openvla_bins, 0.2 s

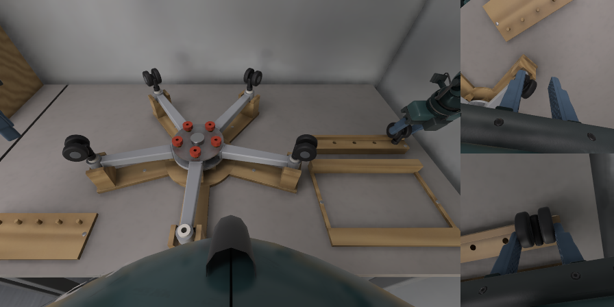R 526 -71 655, 0 37 93, 100 0 0, 45. L -422 -48 407, 0 65 76, -74 -51 44, 33. Base. Head 0 49. Camera 528, 0 -66 -76

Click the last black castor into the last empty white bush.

128 110 108 128 128 128 79 128 128 128 128 128 128 78 128 128 128 128 128
